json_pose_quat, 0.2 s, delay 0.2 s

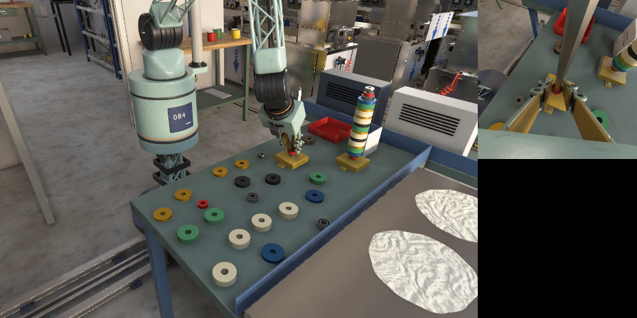R 651 142 66, -15 56 -81, 97 26 0, 30. Camera 1252 -669 609, -63 58 -52, 67 75 2
{"arm": {"position": [0.651, 0.142, 0.066], "rotation": [0.244, -0.578, -0.756, -0.186], "gripper": 0.030}}

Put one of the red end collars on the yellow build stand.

{"arm": {"position": [0.651, 0.142, 0.060], "rotation": [0.240, -0.580, -0.757, -0.181], "gripper": 0.045}}
